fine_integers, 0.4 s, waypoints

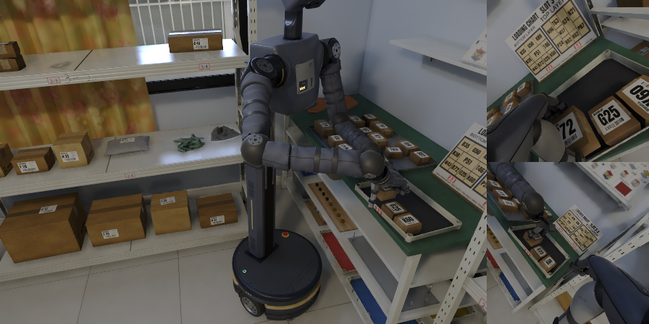R 559 -194 296, 3 13 -99, 23 96 14, 96, tips 15 -12 123, 21 106 124, 4 106 125, -13 107 122, -28 104 102. L 469 139 102, 0 -1 -100, -52 -86 1, 69, tips 14 -2 125, 21 -85 125, 4 -85 125, -12 -85 122, -27 -87 110. Base. Camera 806 -1077 940, -60 61 -52, 73 68 -4
55863,-19421,29578,3609,30994,2131,9600,1500,-1209,12305,2110,10567,12423,396,10635,12531,-1254,10674,12161,-2816,10440,10221,46895,13933,10181,30206,-8420,8,6858,1426,-166,12465,2127,-8507,12547,423,-8540,12538,-1215,-8523,12167,-2660,-8736,10968,0,0,0

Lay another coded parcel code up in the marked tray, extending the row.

55868,-19452,29558,3610,30996,2134,9600,1492,-1200,12307,2112,10562,12425,393,10631,12533,-1256,10666,12164,-2816,10434,10224,47014,14166,6375,30284,-8585,56,5375,1526,-1566,12565,2035,-7739,12525,423,-8140,12538,-1263,-8358,12155,-2719,-8965,10870,1,1,0
